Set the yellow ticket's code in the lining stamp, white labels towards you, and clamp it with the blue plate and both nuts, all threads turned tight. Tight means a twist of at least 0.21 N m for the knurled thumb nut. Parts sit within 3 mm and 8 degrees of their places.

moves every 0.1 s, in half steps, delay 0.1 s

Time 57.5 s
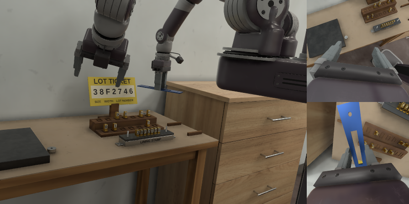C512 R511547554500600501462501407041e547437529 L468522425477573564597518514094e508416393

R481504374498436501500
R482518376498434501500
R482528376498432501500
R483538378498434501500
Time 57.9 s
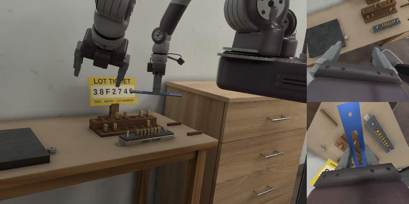C512 R507549526500600501510501401041e542432513 L468522425477574564597518514094e508416393

R482546384498438501500
R486558402498446501500
R490566426498458501500
R496568457498474501500
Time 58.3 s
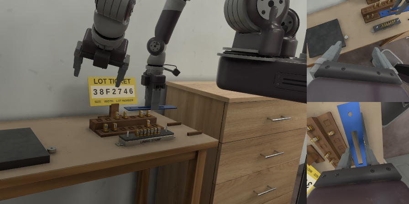C512 R503560504500600501550500414041e534438499 L468522425477573564597518514094e508416393

R499564484
R499552496
R500538500
R502520499
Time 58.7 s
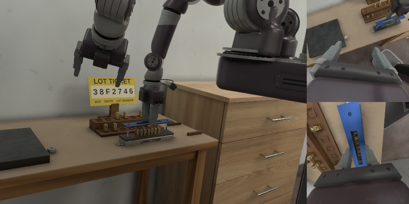C512 R502573500500600500557500418041e529449496 L468522425477574564597518514094e508416393

hold
hold
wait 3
R502498501
hold
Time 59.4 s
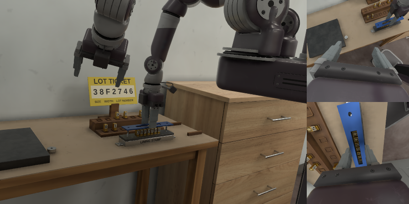C512 R503574500500600500557500418041e528452496 L468522425477573564597518514094e508416393

R502498501
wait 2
R502500499
R501504498
R501508498
R501508498
R502508499
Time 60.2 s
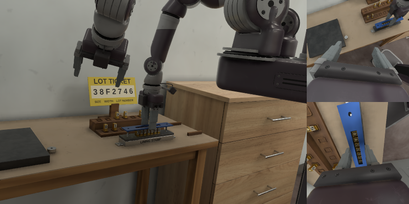C512 R502576500500600500557500418041e527453496 L468522425477573564597518514094e508416393

R502510501
R504510501
R502510501
R502508499
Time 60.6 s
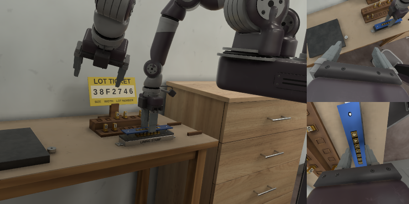C512 R502578500500600500557500418041e527455496 L468522425477573564597518514094e508416393

R502508499
R502508499
R502510501
R502510501
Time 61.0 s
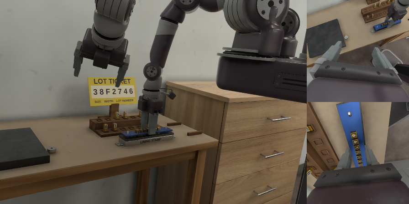C512 R502580499500600500557500418041e527457496 L468522425477573564597518514094e508416393

R502506501
hold
hold
R502500499500498500513 L496508507494506502460
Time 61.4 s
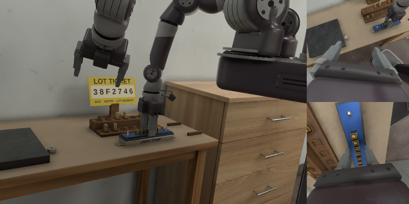C512 R502582500500600500557500418041e526459496 L468522425477573564597518514094e508416393

R502498499 L486522515488512503460
R502484501 L472542525479522506460
R503466503 L458560535471530509487
R505448515502498501500 L450572542465538510500
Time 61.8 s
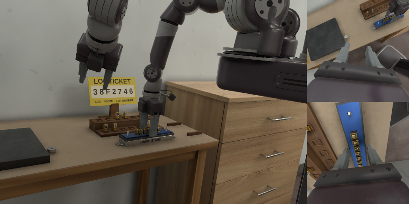C512 R502581499500600500557500418054e526458496 L465528428481578559598521503050e504419396

R510438533506494505492 L445578546462542511500
R517452566511484509500 L443578546462542511500
R523470600516476512500 L443580546463544509500
R526482617519472513500 L443578546463544509500
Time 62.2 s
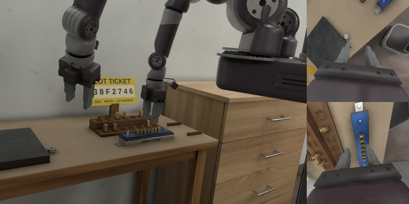C512 R504570507495600505562507422046e531447500 L452545437491591541592523467046e491431410

R524486622522470512500 L441578547464544506500
R521488627528464509500 L441578547466544504500
R516490631535460506500 L441578540465544502500
R508494631542456500500 L450576534470536503500
